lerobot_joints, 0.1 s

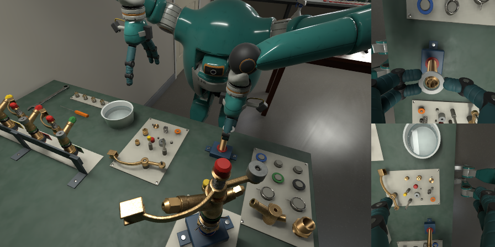R joints 147 73 -98 113 -57 88 64, 418 -163 248, -1 0 -100, -100 -1 1, 126, tips 0 -75 146, 12 74 147, -12 74 147. L joints 131 66 -101 115 -72 73 72, 447 144 116, 0 1 -100, 100 2 0, 28, tips 0 22 129, 12 -23 130, -12 -23 130. Torso joints 411. Base. Camera 881 174 537, -67 -27 -69, -39 92 2
{"right_j1.pos": 146.8, "right_j2.pos": 73.3, "right_j3.pos": -98.2, "right_j4.pos": 112.6, "right_j5.pos": -56.7, "right_j6.pos": 87.6, "right_j7.pos": 64.4, "right_grip.pos": 100, "right_thumb_x.pos": 0.0, "right_thumb_y.pos": -74.9, "right_thumb_z.pos": 145.6, "right_index_x.pos": 11.5, "right_index_y.pos": 73.6, "right_index_z.pos": 146.7, "right_middle_x.pos": -11.5, "right_middle_y.pos": 73.6, "right_middle_z.pos": 146.7, "left_j1.pos": 131.5, "left_j2.pos": 66.3, "left_j3.pos": -101.2, "left_j4.pos": 115.1, "left_j5.pos": -72.1, "left_j6.pos": 73.3, "left_j7.pos": 71.7, "left_grip.pos": 22, "left_thumb_x.pos": 0.0, "left_thumb_y.pos": 22.1, "left_thumb_z.pos": 128.9, "left_index_x.pos": 11.5, "left_index_y.pos": -23.0, "left_index_z.pos": 129.8, "left_middle_x.pos": -11.5, "left_middle_y.pos": -22.9, "left_middle_z.pos": 130.0, "t1.pos": 411.4, "forward.pos": 0.0, "left.pos": 0.0, "turn_left.pos": 0.0}

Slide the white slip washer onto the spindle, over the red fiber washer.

{"right_j1.pos": 146.8, "right_j2.pos": 73.3, "right_j3.pos": -98.1, "right_j4.pos": 112.7, "right_j5.pos": -56.7, "right_j6.pos": 87.6, "right_j7.pos": 64.5, "right_grip.pos": 100, "right_thumb_x.pos": 0.0, "right_thumb_y.pos": -74.9, "right_thumb_z.pos": 145.6, "right_index_x.pos": 11.5, "right_index_y.pos": 73.6, "right_index_z.pos": 146.8, "right_middle_x.pos": -11.5, "right_middle_y.pos": 73.6, "right_middle_z.pos": 146.8, "left_j1.pos": 131.1, "left_j2.pos": 65.8, "left_j3.pos": -100.7, "left_j4.pos": 114.8, "left_j5.pos": -71.9, "left_j6.pos": 73.0, "left_j7.pos": 70.9, "left_grip.pos": 10, "left_thumb_x.pos": 0.0, "left_thumb_y.pos": 19.0, "left_thumb_z.pos": 127.6, "left_index_x.pos": 11.5, "left_index_y.pos": -19.6, "left_index_z.pos": 128.8, "left_middle_x.pos": -11.5, "left_middle_y.pos": -20.0, "left_middle_z.pos": 129.1, "t1.pos": 411.4, "forward.pos": 0.0, "left.pos": 0.0, "turn_left.pos": 0.0}
